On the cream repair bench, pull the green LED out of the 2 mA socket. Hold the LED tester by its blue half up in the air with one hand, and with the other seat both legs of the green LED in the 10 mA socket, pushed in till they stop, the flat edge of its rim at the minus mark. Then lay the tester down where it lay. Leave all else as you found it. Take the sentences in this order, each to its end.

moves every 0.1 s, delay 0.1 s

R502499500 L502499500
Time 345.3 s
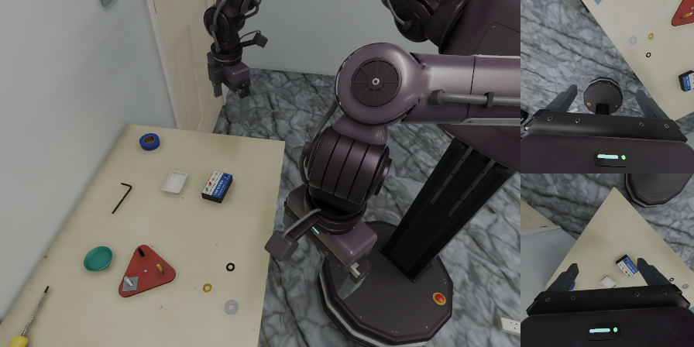C549 R483632415500600500560500420110e536535462 L522617304500600500440500580110e598536297

R502497500 L502497500
R502491500e498492497 L502492500e497494502
R501483500e498484497 L502484500e497486502
R502477500e498479497 L503478500e498481502
R503473500e499477497 L503474500e498479504
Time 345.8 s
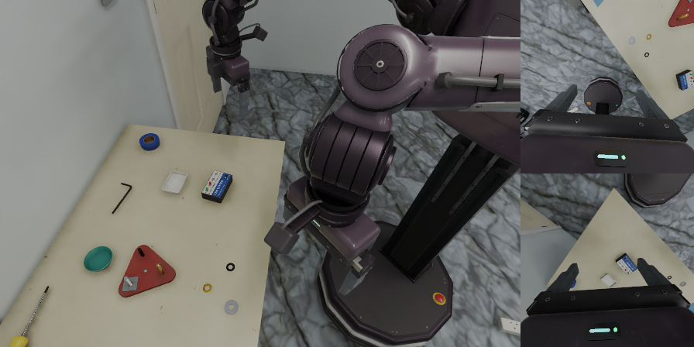C549 R483627415500600500560500420110e536532462 L522612304500600500440500580110e598533297

R502473500e499477497 L502474500e497479504
R501476500e498478496 L502477500e497481503
R501480500e497479496 L502480500e497482503
R502480500e498479497 L502480499e497482503
R502479500e498480497 L502480500e497482503
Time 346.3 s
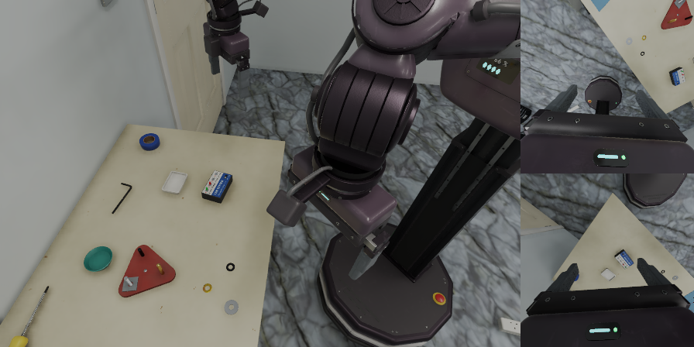C549 R483614415500600500560500420110e537520462 L522599304500600500440500580110e598520297

R502479500e498480497 L502480500e497482502
R502480501e497480497 L503480500e497482502
R502483501e496481497 L503484500e497484501
R502490500e496487497 L502491500e496490501
hold
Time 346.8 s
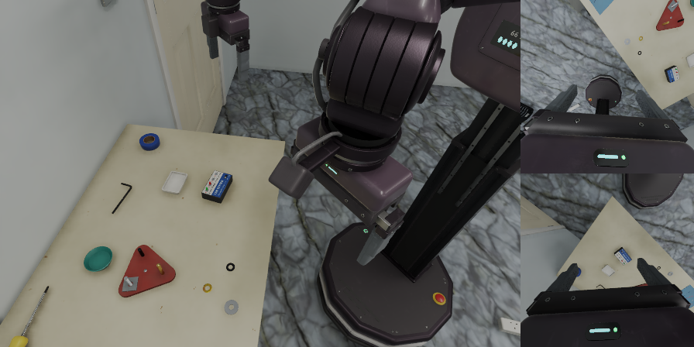C549 R483604415500600500560500420110e536509462 L522589304500600500440500580110e598509297

hold
hold
hold
hold
L503502498501505501460
L502507495503511502460
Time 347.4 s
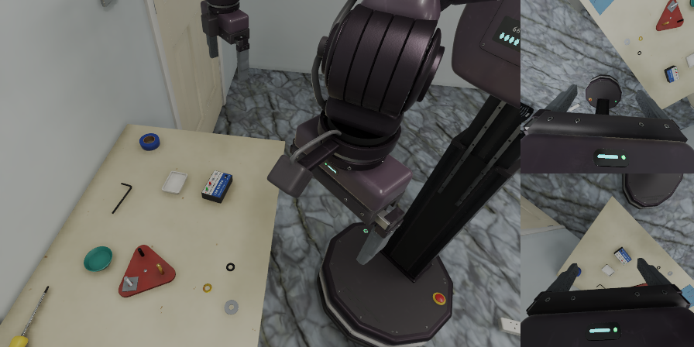C549 R483604415500600500560500420110e536507462 L522589304500600500440500580110e598508297

L502514491505520503460
L502519487507529504500
L502524485508536506460
L501525483508539508460
L501526484508540510460e504513487
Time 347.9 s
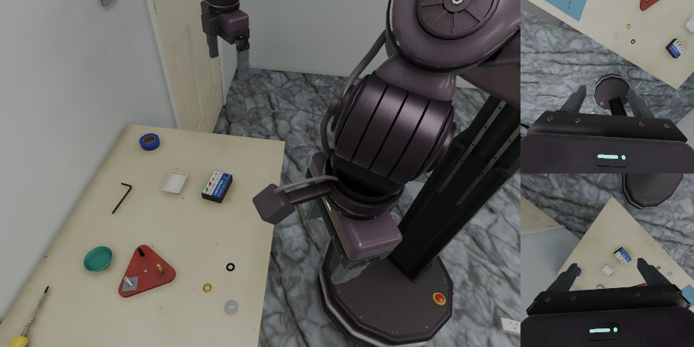C549 R483604415500600500560500420110e536507462 L522598298496599511481488598070e601512289

L501526484508540512460e503518486
L502526484508539513469e502525484
L502526483507539515500e500528486
L502526482506539517500e500527489
L502525483506537518500e498528493
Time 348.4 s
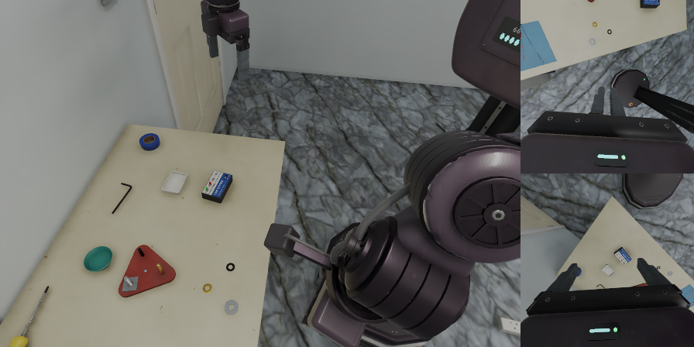C549 R483604415500600500560500420110e536508462 L521613289491594531557479580010e603522280

L501523485505534518500e496527497
L502520487504530517500e496525499
L502514491503521512500e494520501
L502508494501512508500e496513502
L502503498500506504500
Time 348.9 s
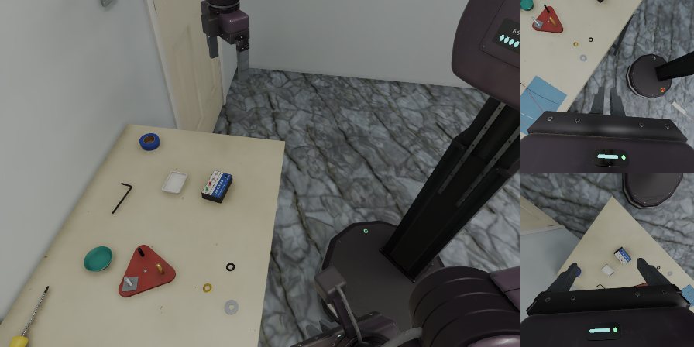C549 R483604415500600500560500420110e536508462 L521625281487587547595497532010e603535277

L502501500
hold
L502499500
hold
hold
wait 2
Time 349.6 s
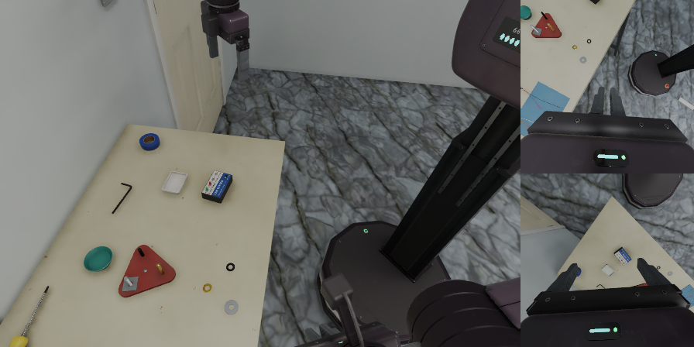C549 R483604415500600500560500420110e536508462 L521626281487587548596500527010e603536277

L504498500
hold
hold
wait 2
R501500500500499501500
R500501501499498501500
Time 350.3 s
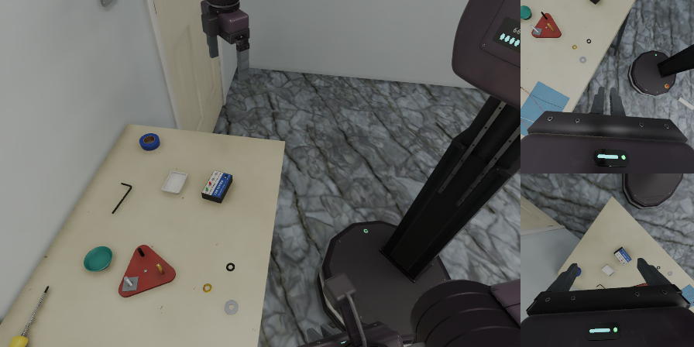C549 R483604415500600500560500420110e536508462 L522626281487587548596500527010e603535276

R499502501498496501500
R497504501498493502500e497508503
R496506501498491503500e497512506
R494508501497490504500e497514507
R493509501496489505500e498515508
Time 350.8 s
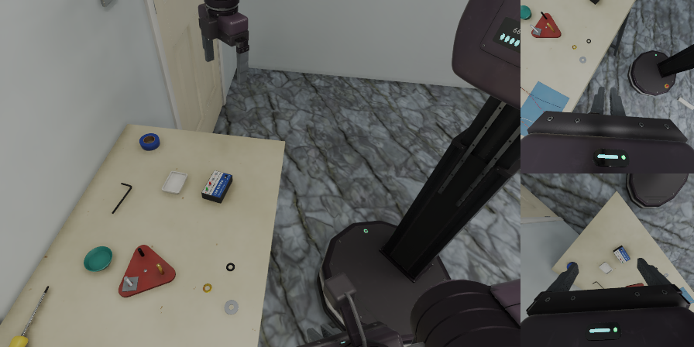C549 R481606415497600497568499427110e536511465 L522626281487587548596500527010e603535276

R493511501496487506500e499518510
R492512500497485507500e499521511
R491514499497484508500e499524511
R491516498497482509500e500526511
R491518498498481509500e500529510
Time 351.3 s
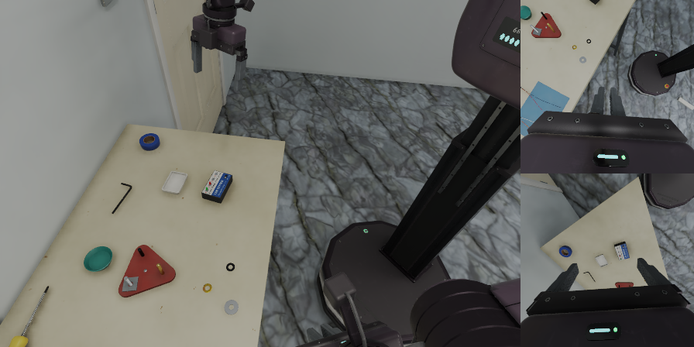C549 R475613415488599488585504447110e537523472 L522626281487587548596500527010e603535276

R491519497498481510500e500532508
R492520495499481511500e503535510
R493520494500480512500e503536507
R494520493502480513500e505537505
R490517491503481515500e505541502
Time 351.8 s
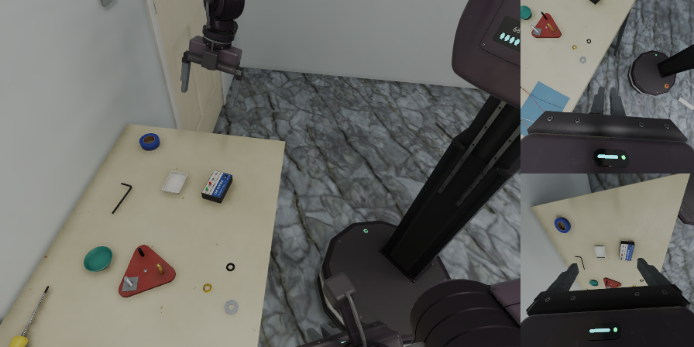C549 R469625412476595479596521481110e538542478 L522626281487587548596500527010e603535276

R485511490503482516500e506542500
R481508490505483517500e507546496
R481507490507485517500e507549491
R483507488508486516500e507548487
R485508487510487514500e506547483
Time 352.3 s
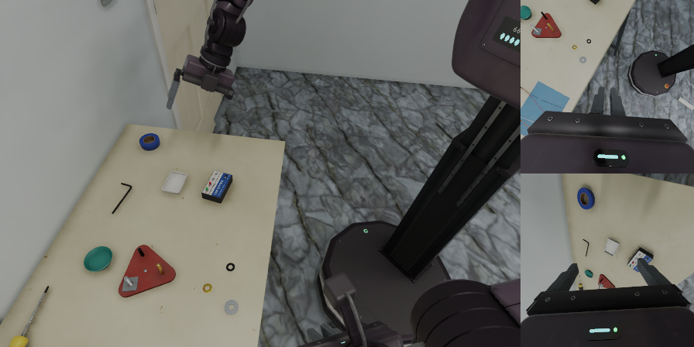C549 R459632407456587476586548516110e542565477 L522626281487587548596500527010e603535276

R488509487512487512500e506545478
R493510486513488510500e507542475
R496512486514488508500e507540472
R500512484515488506500e506537469
R502512484515489503500e506533466
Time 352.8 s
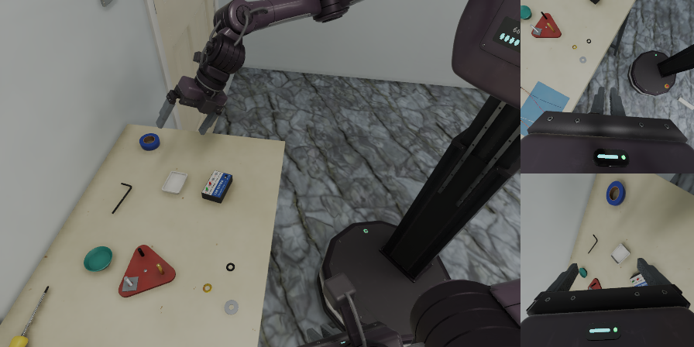C549 R452638399445581482568556547110e546588466 L522626281487587548596500527010e603535276

R501509486514490501500e506530464
R500506490514492499500e505526463
R501505493514493497500e504522462
R505506492513493495500e503518463
R509507491512492493500e503514464
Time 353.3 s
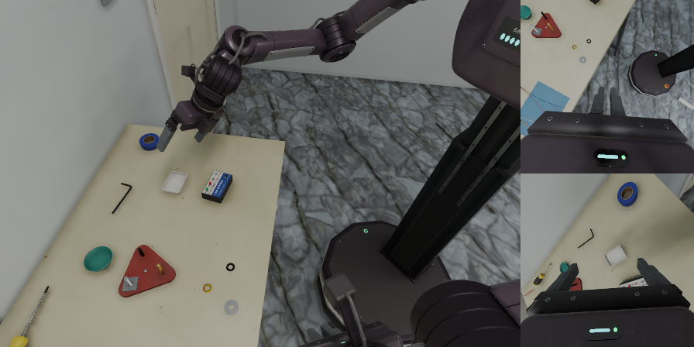C549 R452644393447585495557539572110e550604446 L522626281487587548596500527010e603535276

R512506490510492492500e502511465
R514506488509491491500e501508467
R516506488508491490500e501505469
R517505487507491490500e501503471
R517505487505491490500e501501475
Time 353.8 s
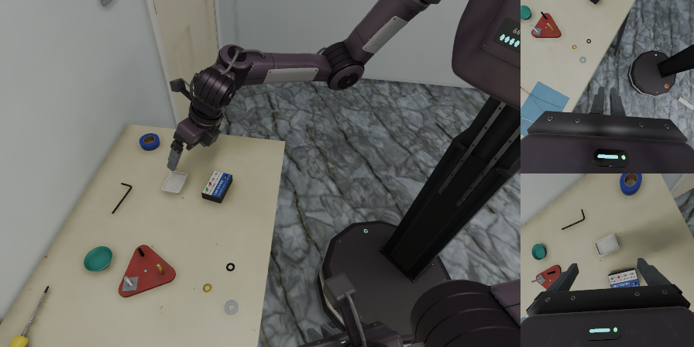C549 R458648387462593504549516586110e552610428 L522626281487587548596500527010e603535276

R516504488504492491500e500500478
R514502489503493492500e499499482
R513502491502494494500e499499485
R510501493502495495500e498499489
R507500495501496496500e498499492
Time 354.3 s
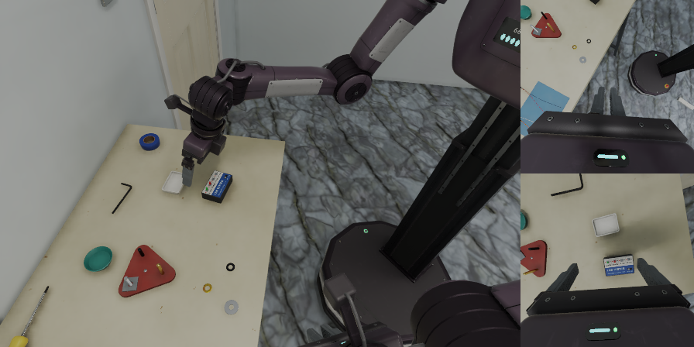C549 R465651380477597506536502593110e554611416 L522626281487587548596500527010e603535276

R505499497e497498496
hold
hold
hold
hold
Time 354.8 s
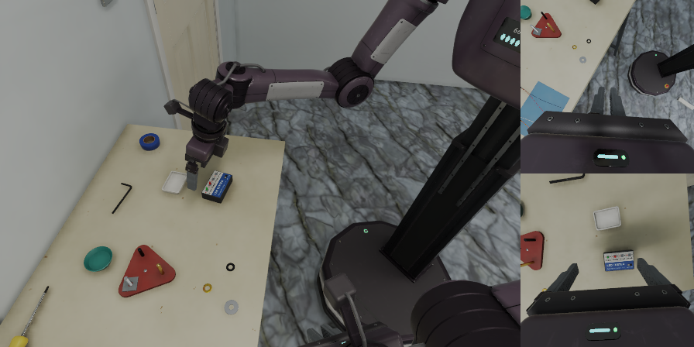C549 R467651379481598507533500594110e554611414 L522626281487587548596500527010e603535276

hold
R502497501
hold
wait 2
R502504500501500500460
R503509499501500500460
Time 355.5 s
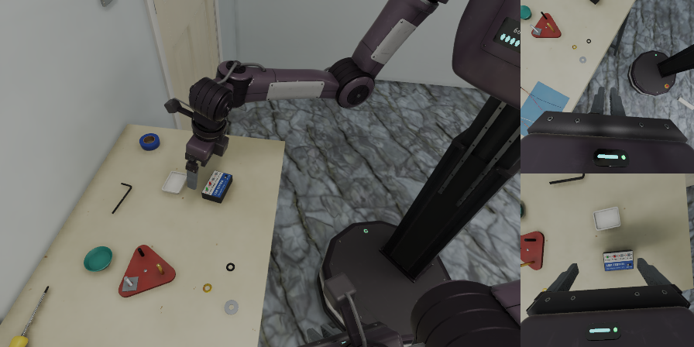C549 R467650379480598506533500594110e555611414 L522626281487587548596500527010e603535276

R503510500500500500460
R503509500500499500460
R502510500500499500460
R502510500500500500460
R502509500500500501460
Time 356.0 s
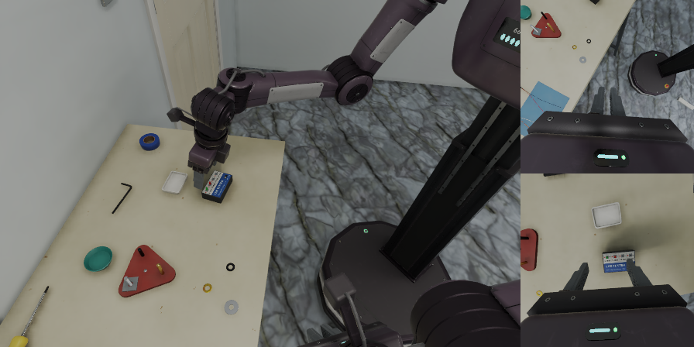C549 R468656379481598507532499595063e554611417 L522626281487587548596500527010e603535276

R503509500500500501462
R503509500
R502509500
R502510500
R503510500
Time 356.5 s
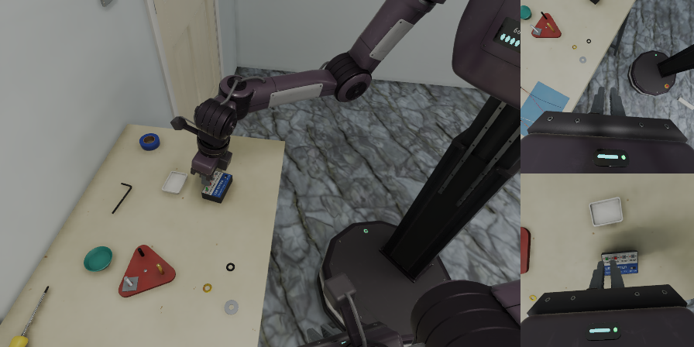C549 R468662379480598507533500595010e554611420 L522626281487587548596500527010e603535276

R502509500500499500500
R502508500
R502508500
R501508500
R501508500
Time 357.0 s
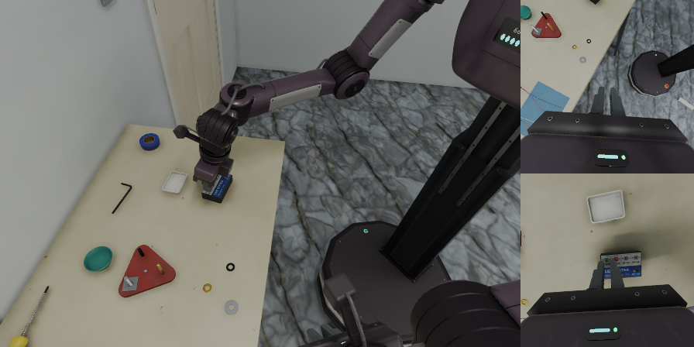C549 R469668379480598507532499595010e553611422 L522626281487587548596500527010e603535276

R501507500
hold
hold
R502499500
hold
hold
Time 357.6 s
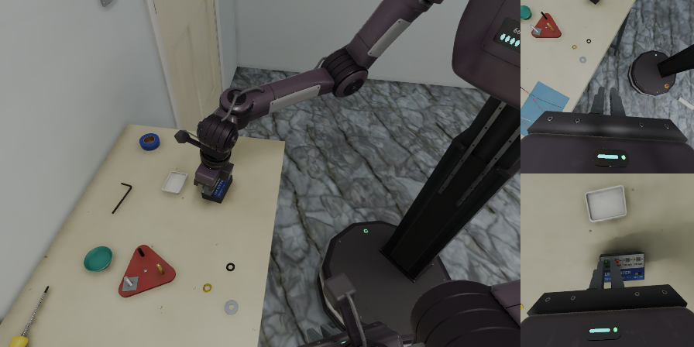C549 R469671379480598507532499595010e553611423 L522626281487587548596500527010e603535276

hold
hold
R501499500
R501499499500500500497
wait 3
R501499500500500500497
hold
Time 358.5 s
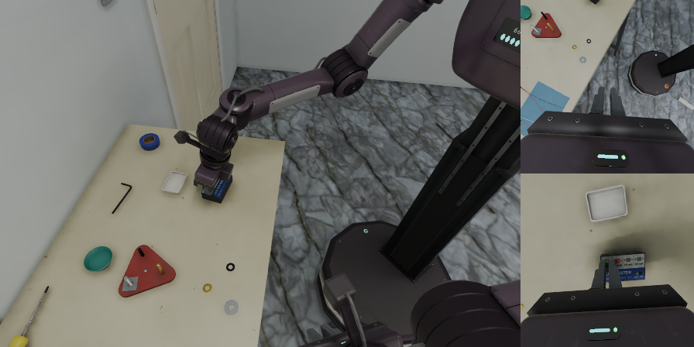C549 R469671378480598507532499595005e553611423 L522626281487587548596500527010e603535276

hold
R502499501500500500505
hold
hold
hold
R501499500
